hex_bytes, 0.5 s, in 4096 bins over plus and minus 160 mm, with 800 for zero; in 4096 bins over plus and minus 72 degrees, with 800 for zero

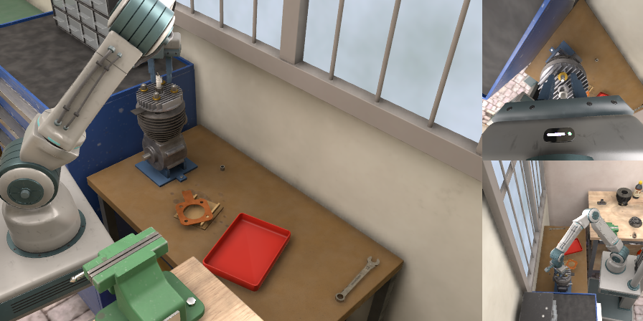R -203 666 1212, -1 100 0, 100 1 1, 32. Base. Camera 943, 1 61 79, 100 -2 0

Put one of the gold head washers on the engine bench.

80780C844800800800B67800800800
